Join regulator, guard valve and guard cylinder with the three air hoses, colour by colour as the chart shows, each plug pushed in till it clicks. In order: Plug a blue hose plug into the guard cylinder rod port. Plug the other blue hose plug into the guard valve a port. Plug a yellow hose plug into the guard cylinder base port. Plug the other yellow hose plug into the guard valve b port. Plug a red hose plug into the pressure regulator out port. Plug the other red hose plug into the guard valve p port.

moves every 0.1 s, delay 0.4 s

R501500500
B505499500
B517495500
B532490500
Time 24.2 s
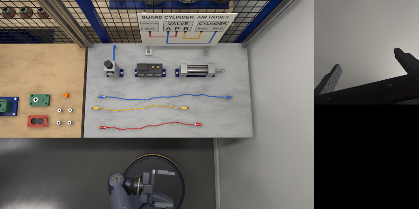C582 R517700191599507490509512599110e487634145

B544486500
B548485500
B545486500
B536490499
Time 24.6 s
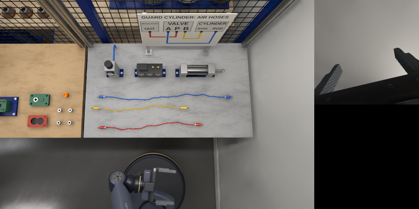C582 R521700197599507490509512599110e490634152

B521494499
hold
hold
hold
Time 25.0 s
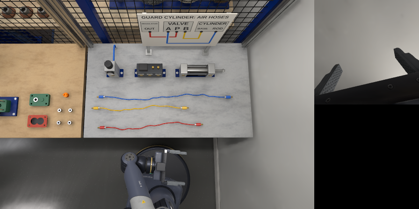C582 R532700215599507490509512599110e500634169

R501500501
hold
hold
R508500509503501501500
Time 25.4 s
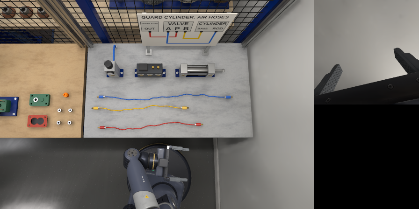C582 R532700216599507490509512599110e501634171

R515500519506502502493
R517501522511503503500
R514502519515504504491
R513502518517505504500
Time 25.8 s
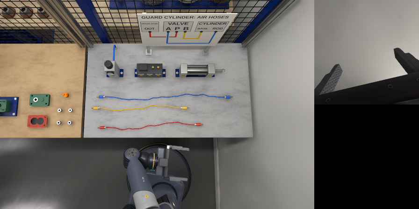C582 R533700218599508490510510599110e501634171

R513501517517505504493
R513501516517505504500
R512501516518506503493
R512502516518506503500
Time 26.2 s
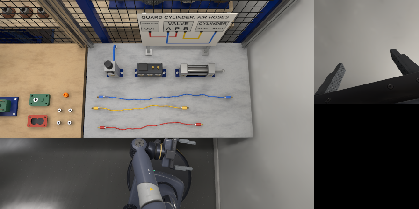C582 R539701226598515486515494599097e502634174

R512502515517506503493
R512501515517507503500
R512501516517507503493
R511501516517507502500
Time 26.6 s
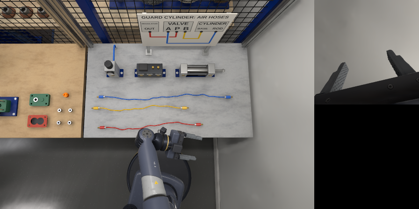C582 R545702234595525482526466591083e504635178

R511501516517507502493
R512501516517508502500
R512501516517508502493
R511501515517508501500
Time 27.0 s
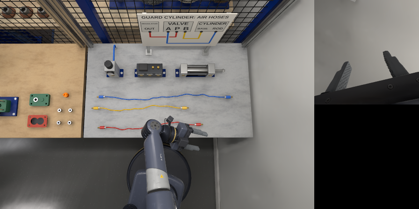C582 R551702241592534479537446575069e505636182

R511501515516508501493
R512501516516508502500
R512501515517508501494
R511501515517508501500
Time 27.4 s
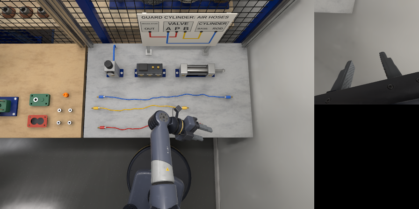C582 R555703248588541478546432557055e506637185

R511501515516509501496
R511501516516509501500
R511501515516509501497
R511501515517509500500
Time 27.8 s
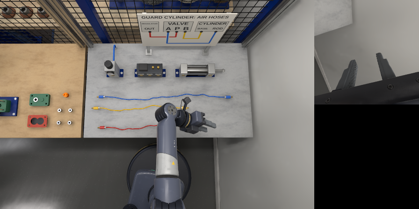C582 R561703256584549478554421528041e508639191

R512501515516509500500
R512501515516510501500
R511500516516510501500
R511501515516510500500
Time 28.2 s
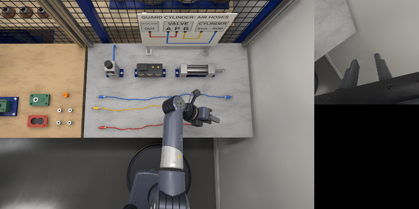C582 R565704263580556480557418499034e511640195

R511501515516510500500
R512502515516510500500
R511501515516510500500
R511502514515510500500
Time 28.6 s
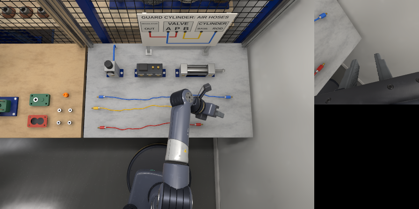C582 R570705270577561482555422471034e513643200

R512502515515510500500
R512502515515510500500
R511502514516510500500
R512503514516510500500
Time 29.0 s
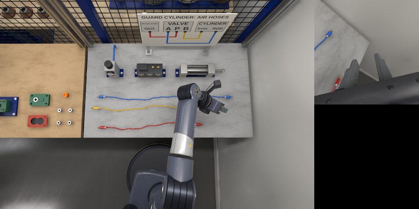C582 R575706277574566485549432445034e516646205

R512503514515511500500
R512503514515511500500
R512503514516511500500
R512504513515510500500
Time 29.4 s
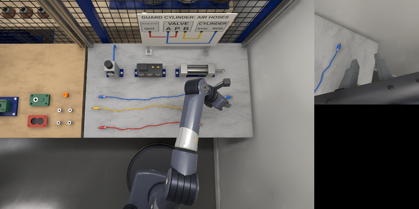C582 R581707284572569489538448423034e519649209

R512505513515510500500
R512506513515511499500
R512506512515511499500
R513508512514510500500
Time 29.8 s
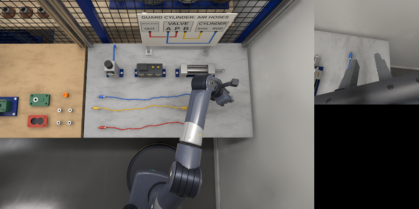C582 R586709291570571493524468408034e522652213

R515511511513509500500
R515515509510506500500
R512515506506504500500
R507509502503502500500
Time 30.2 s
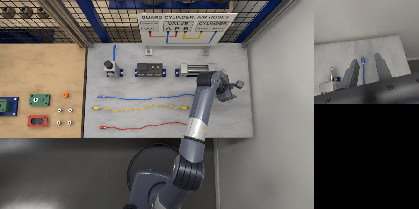C582 R591712297569572498508489401034e525656217

hold
hold
hold
hold
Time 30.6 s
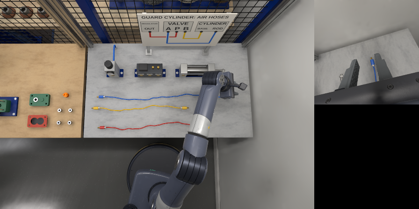C582 R597718300569572500501500400034e528660220

hold
hold
R500499498
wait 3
R500500499
R500504499e500505500
R500510498e500511499
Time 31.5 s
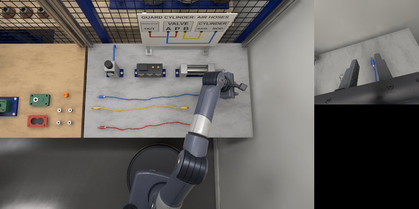C582 R597718300569572500501500400034e528660220

R500515498e500517499
R500520499e500520500
R500525499e500521501
R500523499e500520501
R500520499e500520500
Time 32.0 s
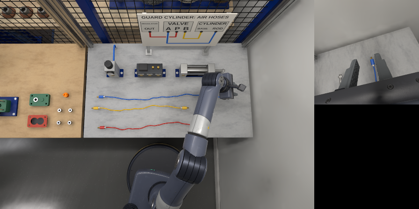C582 R597723299569572500501500400034e528664220

R500519499e500520500
R500517499e500519500
R500518499e500519500
R500518498e500519499
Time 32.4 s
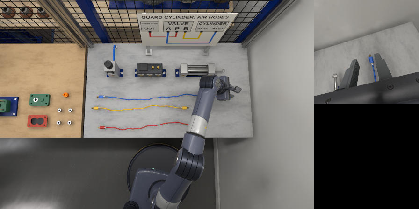C582 R597733300569572500501500400034e528673220

R500519498e500520499
R500519499e500520500
R500519499e500520500
R500518499e500519500
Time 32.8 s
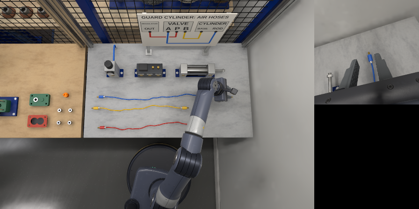C582 R597742300569572500501500400034e528682220

R500518499e500520500
R500517499e500519500
R500518499e500519500
R500519499e500519500
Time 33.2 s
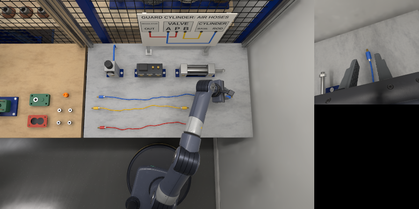C582 R597751299569572500501500400034e528690220

R500518499e500519500
R500517499e500519499
R500514499e499519499
R500509499e499515499
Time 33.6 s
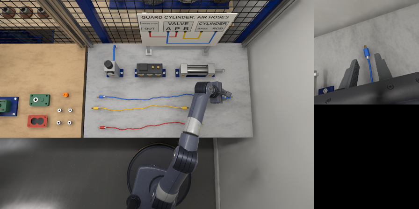C582 R597758300569572500501500400034e528697220

hold
hold
hold
hold
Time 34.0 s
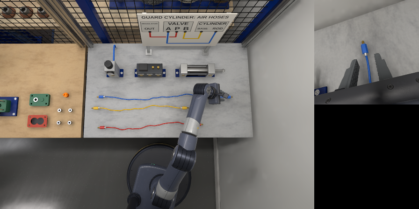C582 R597765300569572500501500400034e528705220

hold
R510506500
R519513502
R522517502
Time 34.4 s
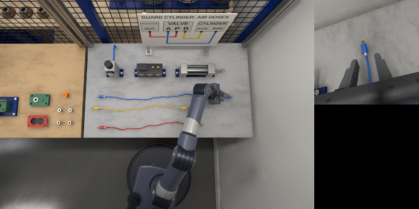C582 R597765300569572500501500400034e528707220

R520516502
R516515501501500500500
R512514501
R508512500
